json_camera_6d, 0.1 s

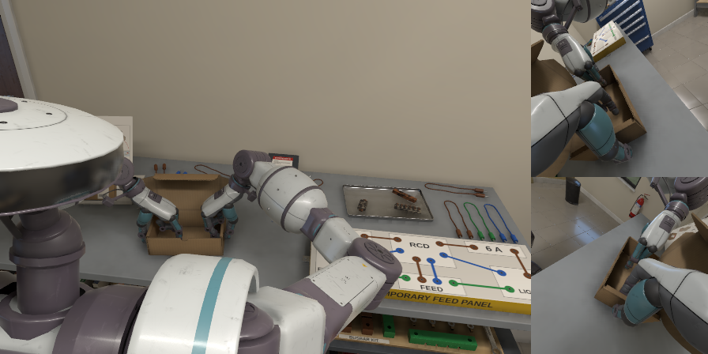R -130 174 1261, 10 84 53, -100 9 5, 0, tips 23 46 152, 25 71 153, 9 58 77. L -313 185 1254, -8 84 53, -100 -5 -7, 49, tips 21 -11 153, 21 -106 155, 9 -54 93. Base. Camera 1711, 3 -85 -53
{"right": {"position": [-0.130, 0.174, 1.261], "rotation": [0.007, 0.537, -0.844, -0.995, 0.085, 0.046], "gripper": 0.000, "thumb": [0.023, 0.046, 0.152], "index": [0.025, 0.071, 0.153], "middle": [0.009, 0.058, 0.077]}, "left": {"position": [-0.313, 0.185, 1.254], "rotation": [0.030, 0.533, -0.846, -0.996, -0.052, -0.069], "gripper": 0.049, "thumb": [0.021, -0.011, 0.153], "index": [0.021, -0.106, 0.155], "middle": [0.009, -0.054, 0.093]}, "base": [0.000, 0.000, 0.000]}

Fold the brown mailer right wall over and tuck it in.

{"right": {"position": [-0.126, 0.182, 1.267], "rotation": [-0.003, 0.529, -0.849, -0.998, 0.053, 0.036], "gripper": 0.000, "thumb": [0.026, 0.054, 0.149], "index": [0.024, 0.067, 0.151], "middle": [0.009, 0.056, 0.078]}, "left": {"position": [-0.314, 0.199, 1.262], "rotation": [0.029, 0.525, -0.851, -0.991, -0.093, -0.092], "gripper": 0.053, "thumb": [0.021, -0.011, 0.153], "index": [0.021, -0.115, 0.154], "middle": [0.009, -0.054, 0.093]}, "base": [0.000, 0.000, 0.000]}
